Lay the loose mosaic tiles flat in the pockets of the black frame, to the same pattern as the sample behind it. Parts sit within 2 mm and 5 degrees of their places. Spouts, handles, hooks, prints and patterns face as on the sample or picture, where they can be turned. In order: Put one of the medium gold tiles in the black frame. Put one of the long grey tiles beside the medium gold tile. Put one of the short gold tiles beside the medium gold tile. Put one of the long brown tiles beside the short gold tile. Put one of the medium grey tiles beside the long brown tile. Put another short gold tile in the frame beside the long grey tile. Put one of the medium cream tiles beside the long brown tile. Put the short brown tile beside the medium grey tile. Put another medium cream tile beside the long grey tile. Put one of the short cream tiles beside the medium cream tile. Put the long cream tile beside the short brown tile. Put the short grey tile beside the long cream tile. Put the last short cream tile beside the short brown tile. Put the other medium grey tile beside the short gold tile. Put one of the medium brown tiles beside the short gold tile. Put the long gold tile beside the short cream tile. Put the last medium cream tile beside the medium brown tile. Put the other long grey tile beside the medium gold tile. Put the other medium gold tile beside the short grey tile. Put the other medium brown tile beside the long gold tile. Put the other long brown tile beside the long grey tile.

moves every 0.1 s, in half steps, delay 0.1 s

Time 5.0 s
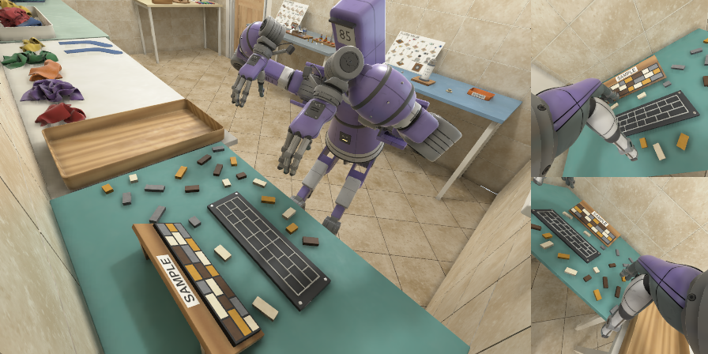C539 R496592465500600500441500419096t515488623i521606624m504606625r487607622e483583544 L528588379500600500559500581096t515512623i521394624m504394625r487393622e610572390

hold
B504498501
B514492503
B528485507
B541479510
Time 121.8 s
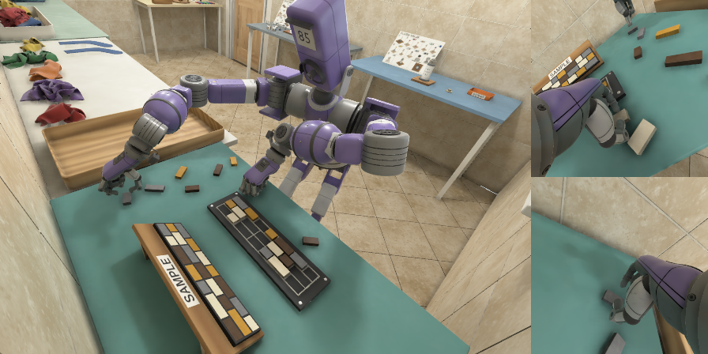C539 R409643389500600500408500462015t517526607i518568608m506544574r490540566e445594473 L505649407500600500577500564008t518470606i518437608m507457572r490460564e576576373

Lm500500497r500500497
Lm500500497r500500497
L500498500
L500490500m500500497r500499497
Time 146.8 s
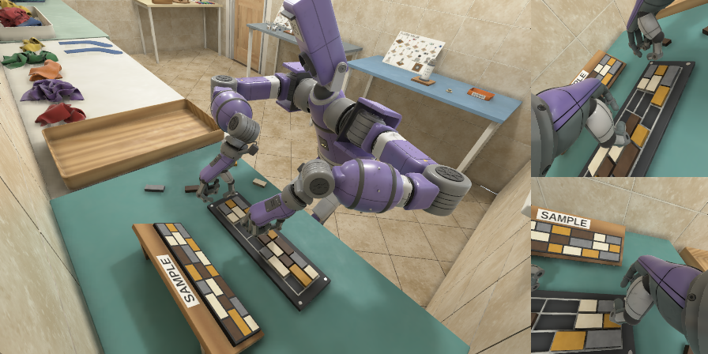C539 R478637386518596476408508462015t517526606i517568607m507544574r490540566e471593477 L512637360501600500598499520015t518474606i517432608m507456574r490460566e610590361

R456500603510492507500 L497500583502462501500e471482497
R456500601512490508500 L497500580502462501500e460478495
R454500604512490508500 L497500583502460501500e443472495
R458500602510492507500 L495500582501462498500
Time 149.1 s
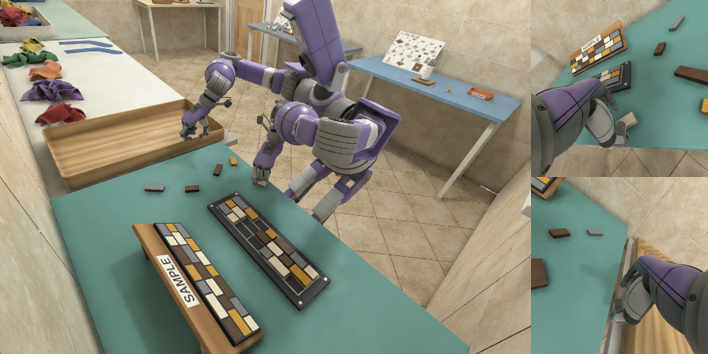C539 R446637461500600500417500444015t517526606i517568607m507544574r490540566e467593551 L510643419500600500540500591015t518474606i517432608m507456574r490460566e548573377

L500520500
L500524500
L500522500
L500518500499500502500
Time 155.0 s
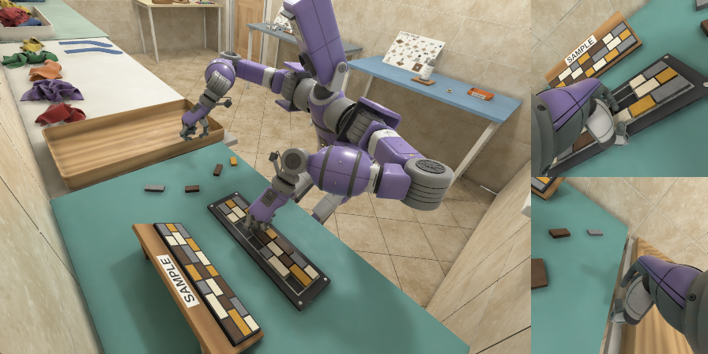C539 R446637461500600500417500444015t517526606i517568607m507544574r490540566e467593551 L512646371508599507573489568015t517474607i517433608m507456565r490458558e598586360

Lm500500506r500501505
Lt500500499
Lr500500502
hold
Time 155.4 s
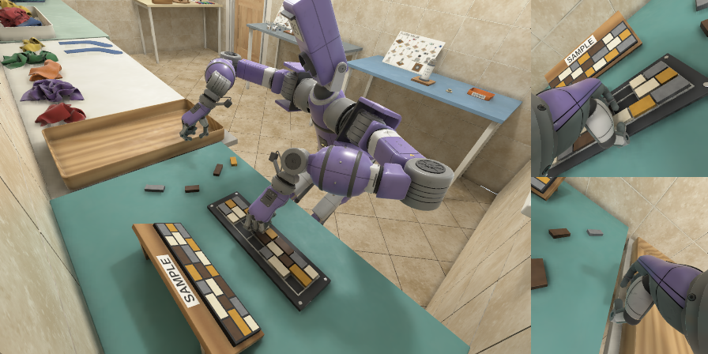C539 R446637461500600500417500444015t517526606i517568607m507544574r490540566e467593551 L512646371508599507573489568015t517475606i517432608m507457574r490460565e598586360

hold
L500492500
L497480501
L484472506501496503500
L467472514504490505500
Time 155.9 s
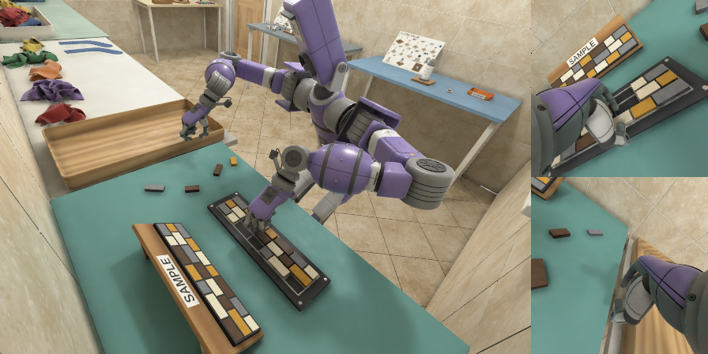C539 R446637461500600500417500444015t517526606i517568607m507544574r490540566e467593551 L512643371508599507572490568015t517475606i517432608m507457574r490459566e598585360

L440480520504482508500e437478503
L420494528504476508500e413478507
L407500534505472511500e396484514
L403500536504470512500e393488522
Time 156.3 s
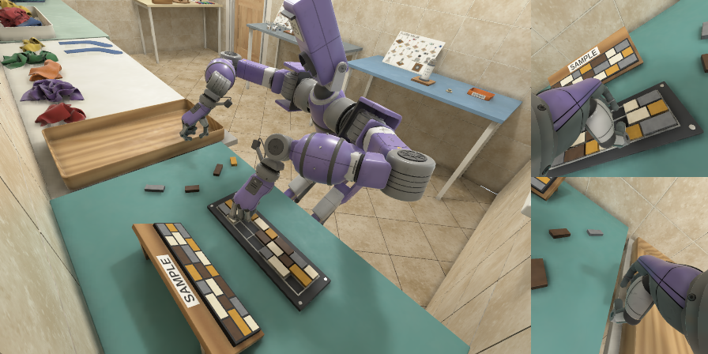C539 R446637461500600500417500444015t517526606i517568607m507544574r490540566e467593551 L498640376501599511563491577015t517475606i517432608m507457574r490459566e585581361

L403500536503470514500e400492526
L402500537503472514500e400498534
L402500537503472514500e403502540
L402502537503472514500e405508547
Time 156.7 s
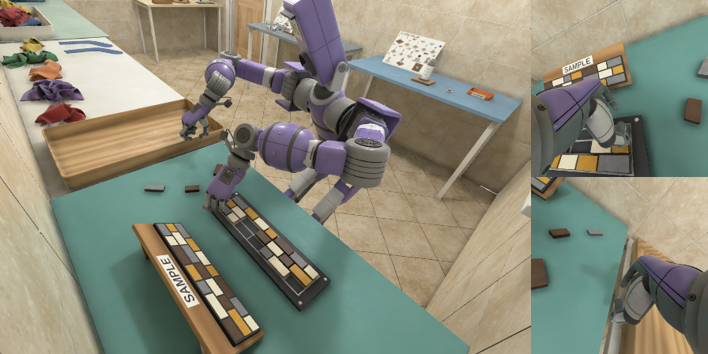C539 R446637461500600500417500444015t517526606i517568607m507544574r490540566e467592551 L476639384490599512545494589015t517475606i517432608m507457574r490459566e563579366

L403502536502470516500e407508555
L402500537500470514500
L405498537498472513500
L404502539498470513500
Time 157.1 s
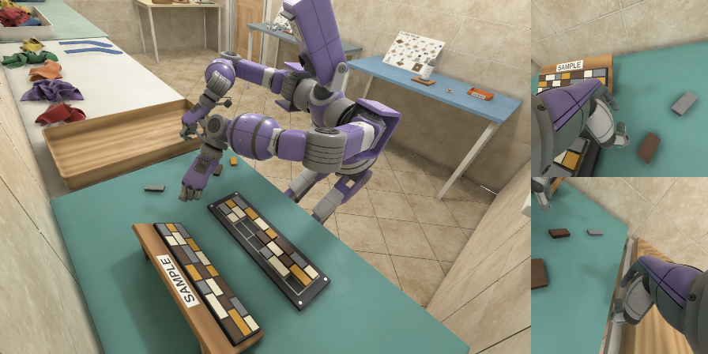C539 R446637461500600500417500444015t517526606i517568607m507544574r490540566e467593551 L455640391478597510525496597015t517475606i517432608m507457574r490459566e543581378

L401500539497470515500
L405502537497472515500
L417508533498476513500
L432514526498480511500e451546597
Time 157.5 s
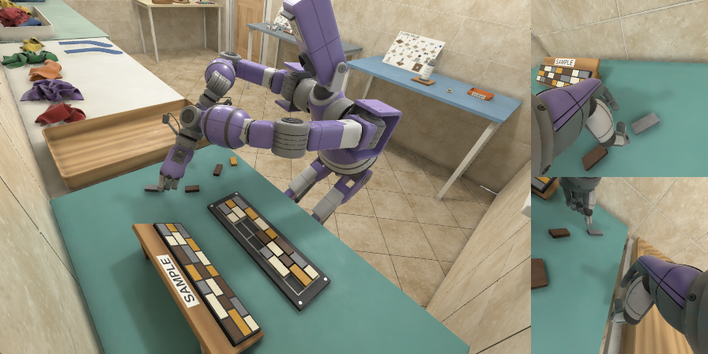C539 R446637461500600500417500444015t517526606i517568607m507544574r490540566e467593551 L434640399467594503504498600015t517475606i517432608m507457574r490459566e525587397

L455516516497488508500e466542571
L474514509497492505500e481530550
L487506501e490516525
L496502499e494510508
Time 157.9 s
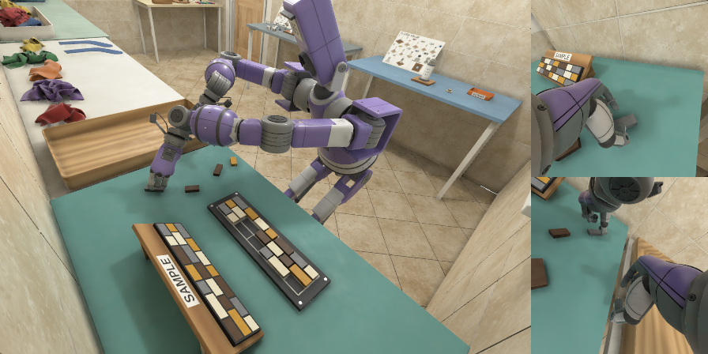C539 R446637461500600500417500444015t517526606i517568607m507544574r490540566e467593551 L426643403463593499496500600015t517475606i517432608m507457574r490459566e517595414

L498502499
hold
hold
L500510500
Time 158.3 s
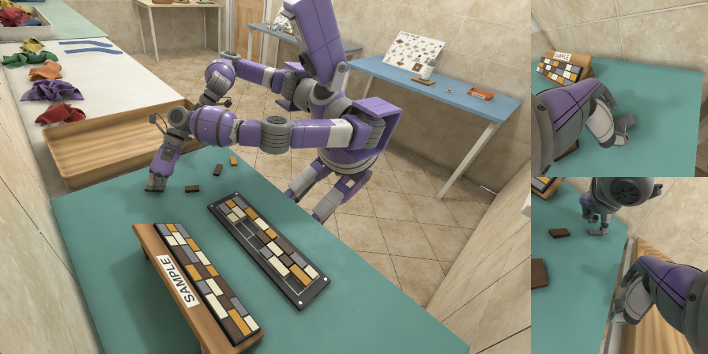C539 R446637461500600500417500444015t517526606i517568607m507544574r490540566e467593551 L425643402463593498496500600015t517475606i517432608m507457574r490459566e517596415

L500520500
L500524500
L500522500e500522500
L501518498
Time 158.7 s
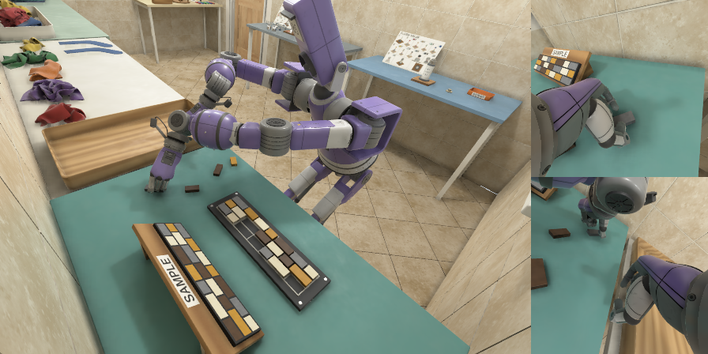C539 R446637461500600500417500444015t517526606i517568607m507544574r490540566e467593551 L425647402463593498496500600015t517475606i517432608m507457574r490459566e517598415

L501512498
L500506500
hold
hold
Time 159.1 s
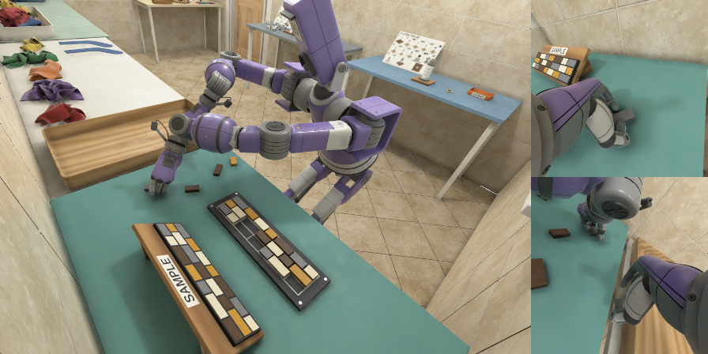C539 R446637461500600500417500444015t517526606i517568607m507544574r490540566e467593551 L425649402463593498496500600015t517475606i517432608m507457574r490459566e517601415

Lt500497501i500503500
Lt500495501i501505500
Lt500496500i501505500
Lt500497500i501505500
Li500505500
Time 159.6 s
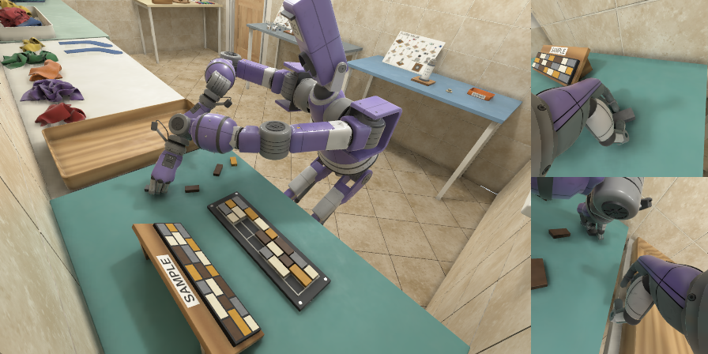C539 R446637461500600500417500444015t517526606i517568607m507544574r490540566e467593551 L425649402463593498496500600009t517471607i518437608m507457574r490459566e517601415

Lt500502499i500502499
Lt500499498i500503497m500500499r500500499
Lm500500497r500500497
Lt501495498i501504498
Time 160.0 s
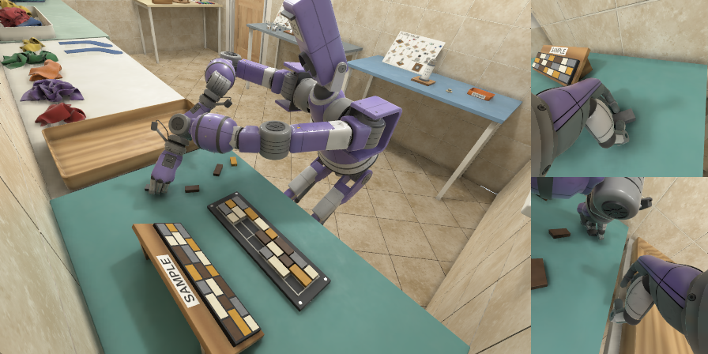C539 R446637461500600500417500444015t517526606i517568607m507544574r490540566e467593551 L425649402463593498496500600009t517471606i518438607m507457573r490459565e517601415

Li501505498m500500497r500500497
Lm500500497r500500497
Lt499498499i500504499m500500497
Lm500500497r500499498
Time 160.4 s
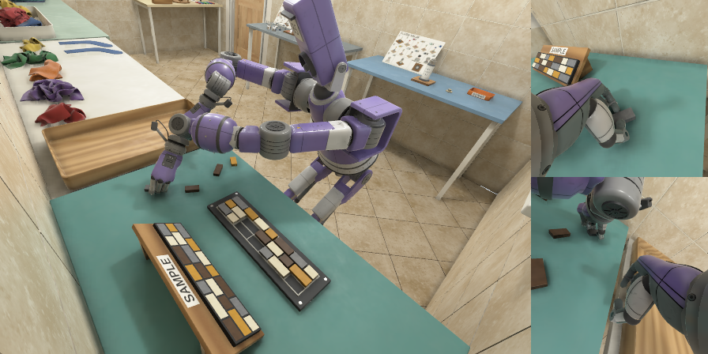C539 R446637461500600500417500444015t517526606i517568607m507544574r490540566e467593551 L425649402463593498496500600008t518470607i518438608m507456569r490459561e517601415

Lm500499498
L500492500
L503482499
L516470491500506500500
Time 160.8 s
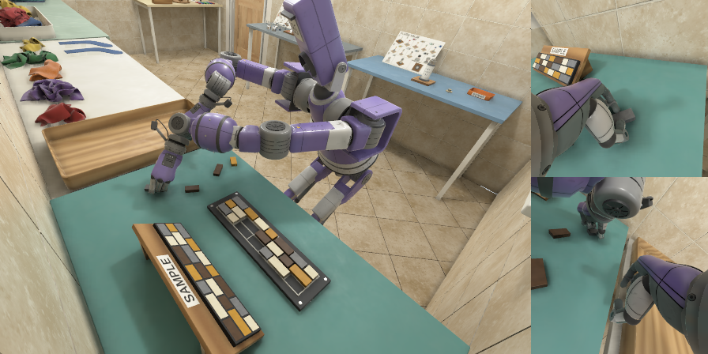C539 R446637461500600500417500444015t517526606i517568607m507544574r490540566e467593551 L425648402463593498496500600008t518470607i518438608m507456566r490458560e517600415

L536464483502512501500
L561458471503518499500
L580458465503524499500t500497498i501505498r500500499e574470374
L590468460506530499500i501506498m500500498r500499498e589476376
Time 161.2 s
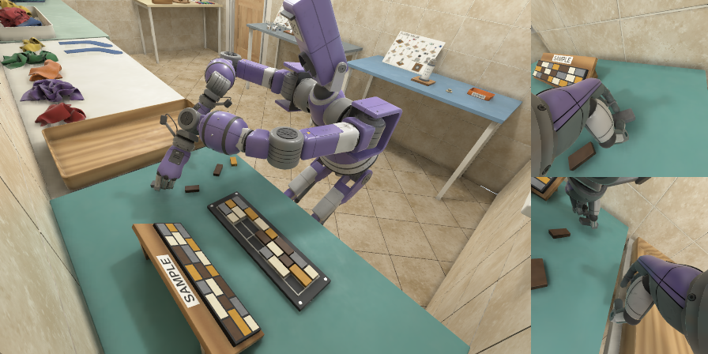C539 R446637461500600500417500444015t517526606i517568607m507544574r490540566e467593551 L435640398463593503506499600008t517470607i518438608m507456566r490458560e523596399

L601480458506534499500t500496498i501507497e604488382
L606492454504536498500t500495497m500500497r500499498e616498393
L606496454504536498500e622502409
L604500457505534496500e625504426
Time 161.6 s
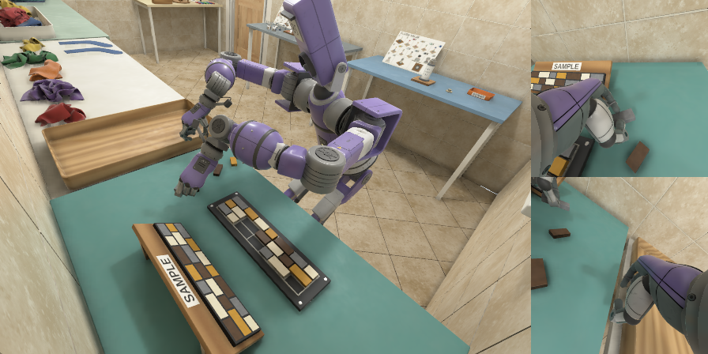C539 R446637461500600500417500444015t517526606i517568607m507544574r490540566e467593551 L456637390465593514529497596008t518470607i518438609m507456564r490457557e544593375

L605500455505534496500r500500499e632506437
L605500455505536496500e635504451
L602500456504536498500e635504466
L605500455504536498500e636504478
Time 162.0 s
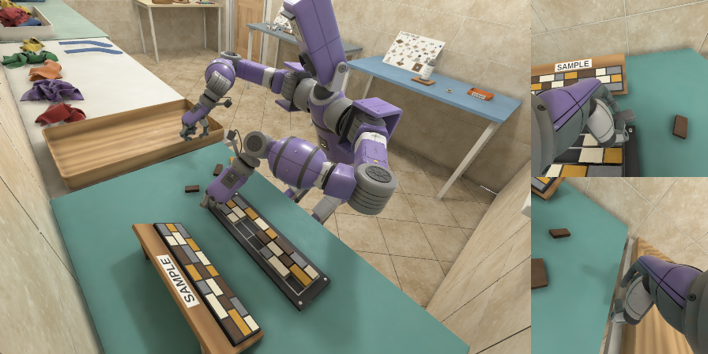C539 R446637461500600500417500444015t517526606i517568607m507544574r490540566e467593551 L478637381471593525552494585008t518470607i518438609m507456563r490457556e571594361

L602502456505534496500
L589510461505530496500
L573522467504524498500
L551522479501516498500t500496497m500499499
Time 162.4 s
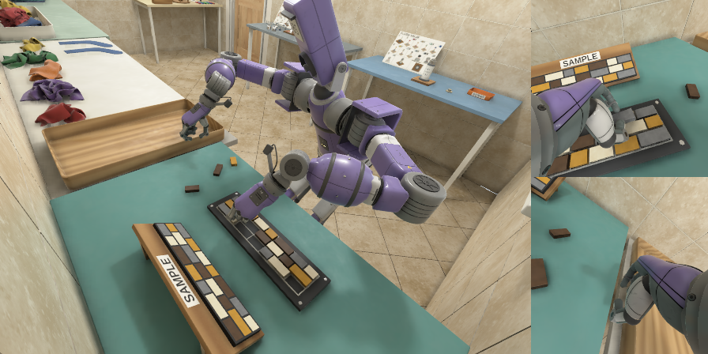C539 R446637461500600500417500444015t517526606i517568607m507544574r490540566e467593551 L499638373480592533570491570008t518470607i518438609m507456563r490457556e598596359

L529514486501510498500t500495497
L514508493501506498500t499496497
Lt499498498i501505497
L501502498t499499499i501504498m500501502r500500501
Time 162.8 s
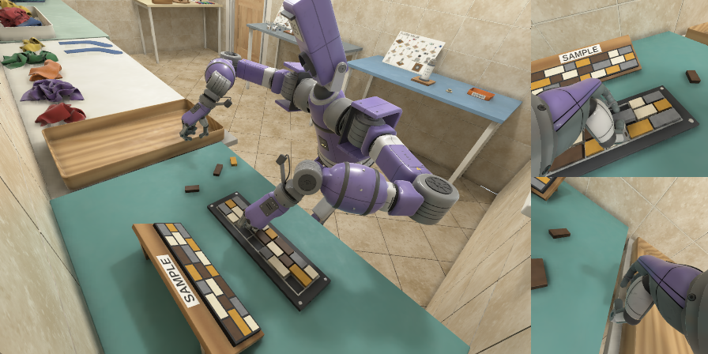C539 R446637461500600500417500444015t517526606i517568607m507544574r490540566e467593551 L505641370483592535575490565009t517470607i518438609m507455562r490457556e607597360

Lm500501503r500501502
L500500500m500501503
Lm500500502r500501502
hold
hold
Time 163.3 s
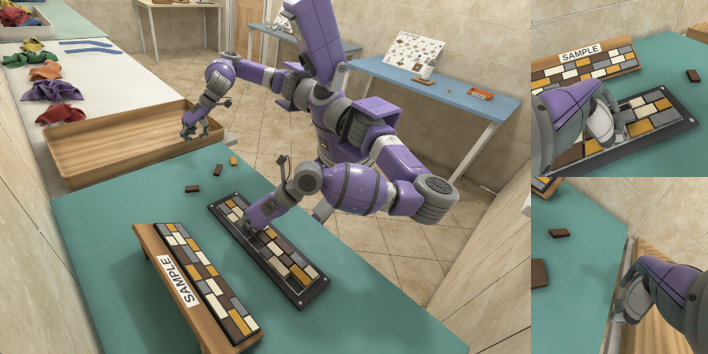C539 R446637461500600500417500444015t517526606i517568607m507544574r490540566e467593551 L505641370483592535575489565008t517470607i518438608m507456566r490458559e607597360

L500506500500498500500
L500512500498494499500
L500516500
L500514500
L502512501
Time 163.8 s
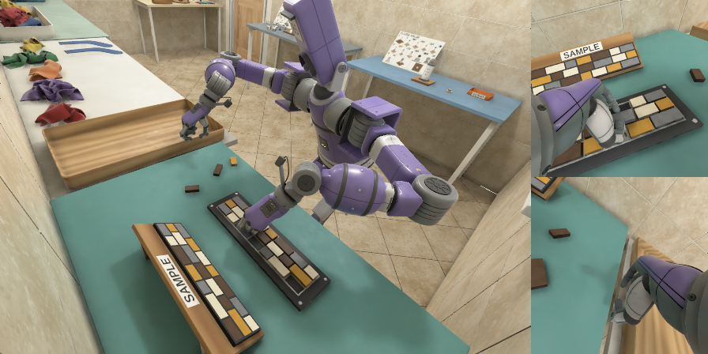C539 R446637461500600500417500444015t517526606i517568607m507544574r490540566e467593551 L505643370482592534573490567008t517470607i518438608m507455566r490459559e607598360

L499510502
L497506501
L497504501
L494504501t500499498m500500501
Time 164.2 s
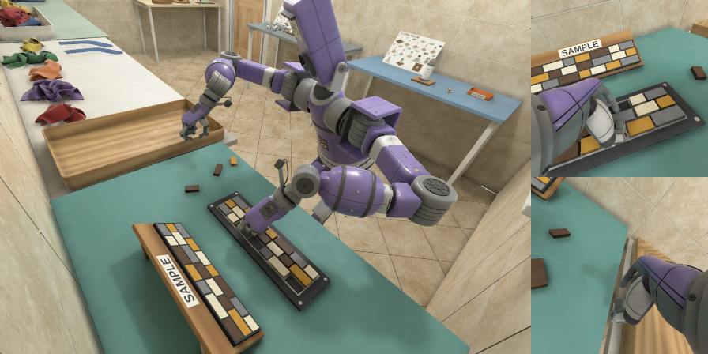C539 R446637461500600500417500444015t517526606i517568607m507544574r490540566e467593551 L504645370482592534573490567009t517470607i518438608m507455566r490459559e607598360

L494502501t500499499i500503499
Li500501500m500501500
Lt500500501i500499500m500500499
L500502500t500502501
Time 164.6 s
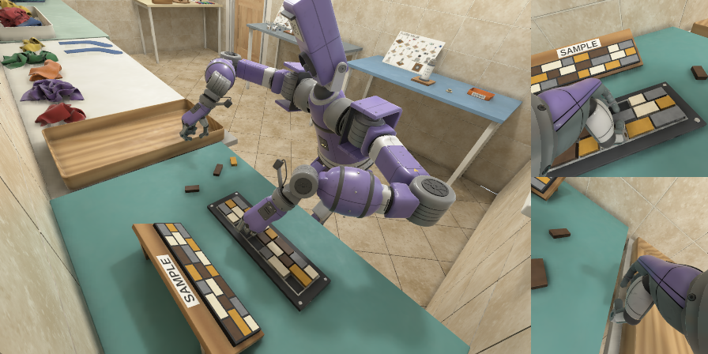C539 R446637461500600500417500444015t517526606i517568607m507544574r490540566e467593551 L504645370482592534573489567009t517470607i518438609m507456567r490459559e606598360

Lt500503501i500498500
L500502500t500504501i500497500
Lt500506502i500496500
Lt499506501
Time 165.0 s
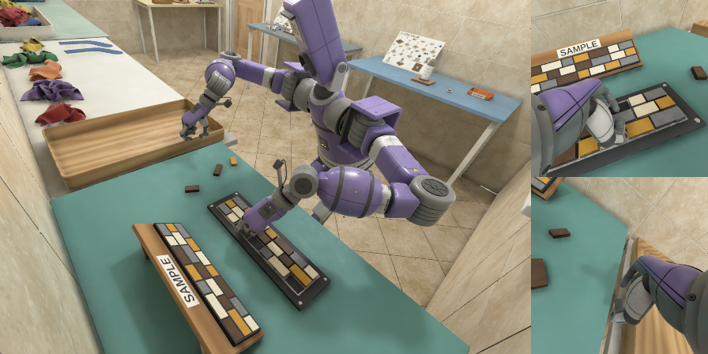C539 R446637461500600500417500444015t517526606i517568607m507544574r490540566e467593551 L504645370482592534573490567011t517472607i518436609m507456566r490459559e606598360

Lt499505500
hold
hold
hold
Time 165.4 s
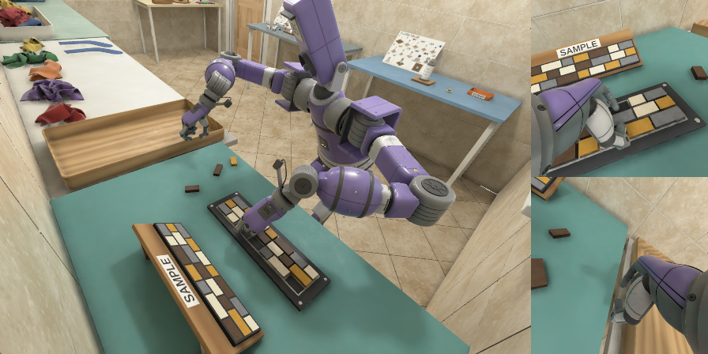C539 R446637461500600500417500444015t517526606i517568607m507544574r490540566e467593551 L504646371482592534573489567018t517477607i518433608m507456566r490459559e606598360

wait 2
L503492499
L501480503
L496470517497502501500t500498500i500499500m500500502r500500502
L490470537496508499500t500497500m500501505r500501504
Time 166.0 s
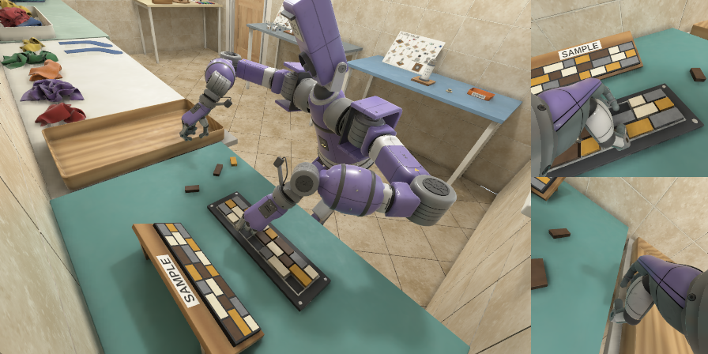C539 R446637461500600500417500444015t517526606i517568607m507544574r490540566e467593551 L504643371482592534573490567019t516478607i518433608m507456566r490459559e606598360

L482480563492512497500t501497499m500500506r500501505e463486494
Re501494498 L475492582489516495500i499500499m500500505r500501504e447484493
L474498596487518494500m500500503r500500503
L472500602487520494500m500501502
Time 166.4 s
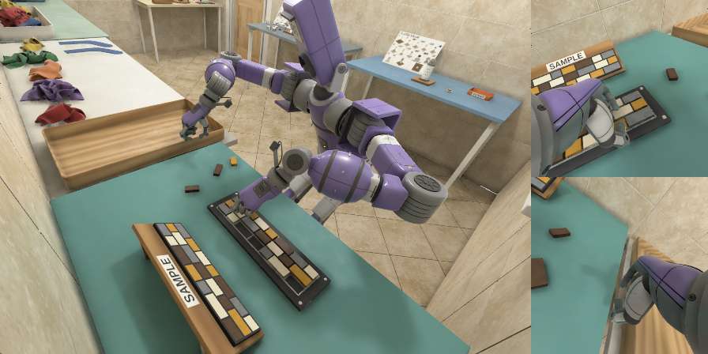C539 R446637461500600500417500444015t517526606i517568607m507544574r490540566e467593551 L500639385487595529579492561015t517474606i517432608m507456572r490460564e599596359

L473502605485520494500
L471498606485522494500e402486509
L472498602486520495500e402482516
L473500605487520498500e393484529
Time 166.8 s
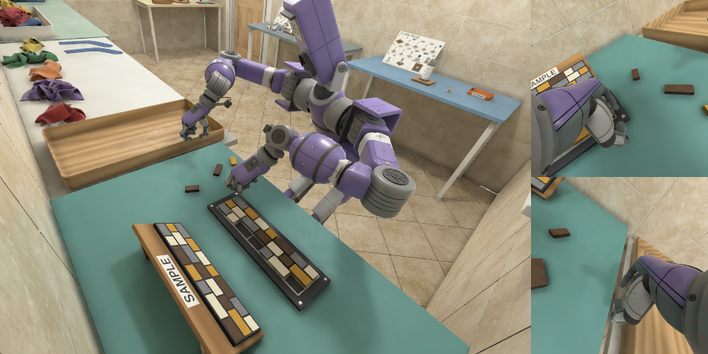C539 R446637461500600500417500444015t517526606i517568607m507544574r490540566e467592551 L494640406495598520587494549015t517474606i517432608m507457574r490459565e580594360

L473500605487520498500e392486538
L474500603485520497500e395480545
L475500601485520497500
L475502601486520500500
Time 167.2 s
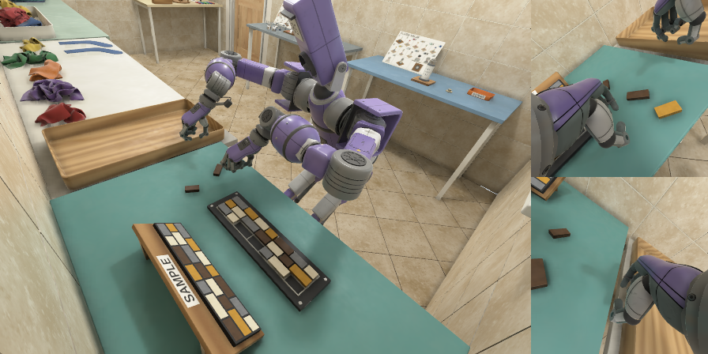C539 R446637461500600500417500444015t517526606i517568607m507544574r490540566e467592551 L489640428499600509593497536015t517474606i517432608m507457574r490459566e557590367

L478508586488518499500
L482516570490514500500
L489518545494510501500e461498536
L494512527497506501500
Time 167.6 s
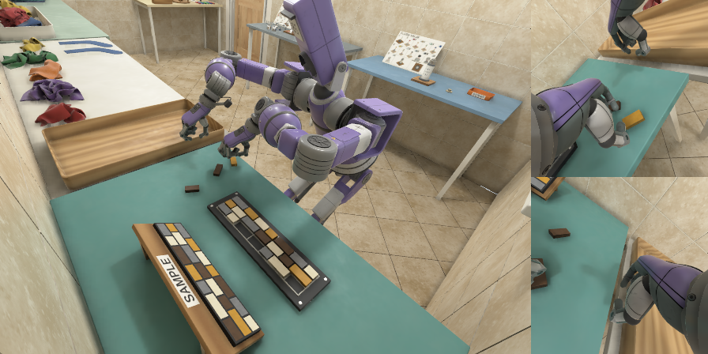C539 R446637461500600500417500444015t517526606i517568607m507544574r490540566e467592551 L484642445500600501597500525015t517474606i517432608m507457574r490459566e539589380

L497506512
L498502506
hold
L500500500
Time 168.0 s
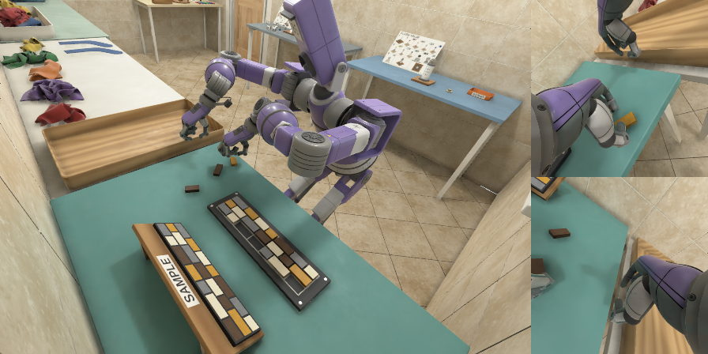C539 R446637461500600500417500444015t517526606i517568607m507544574r490540566e467592551 L484643447500600500597500523015t517474606i517432608m507457574r490459566e536588383

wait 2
L501510498
L501520498
L500524500
L500522500
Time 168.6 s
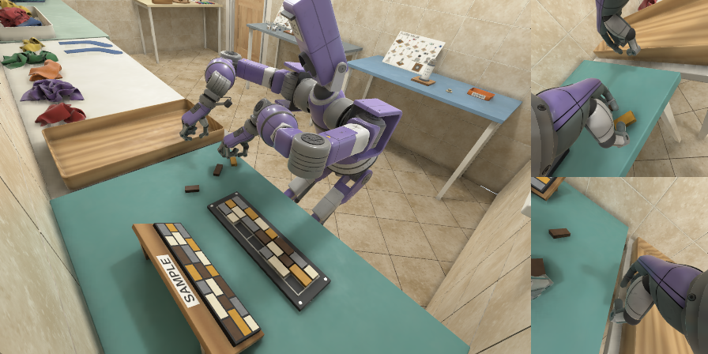C539 R446637461500600500417500444015t517526606i517568607m507544574r490540566e467592551 L484645447500600500597500524015t517474606i517432608m507457574r490459566e536590382

L500516500
L500512500
L500506500
hold
